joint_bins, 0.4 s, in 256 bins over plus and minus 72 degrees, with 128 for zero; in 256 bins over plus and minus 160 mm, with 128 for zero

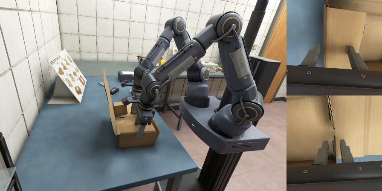R joints -23 43 -12 103 -24 34 32, 485 -103 52, 13 0 -99, 2 -100 0, 24. L joints -37 43 -39 100 20 40 -8, 500 126 91, 12 -14 -98, 1 -99 14, 60. Torso joints 577. Base. Camera 637 675 516, -23 -88 -42, -97 20 10

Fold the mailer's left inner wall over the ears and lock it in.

131 131 130 123 130 133 125 56 128 128 128 128 128 128 128 137 128 128 128 128
